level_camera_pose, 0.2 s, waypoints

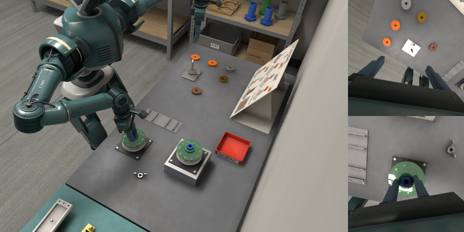R -134 939 781, 21 98 -2, -9 0 -100, 39. L 151 751 1316, 0 100 0, -15 0 -99, 110. Base. Camera 1862, 3 72 69, 100 -4 0
R466735445521598498491500400039 L538688579500600500485500401110 B500500500

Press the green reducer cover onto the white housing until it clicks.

R466738445521598498491500400029
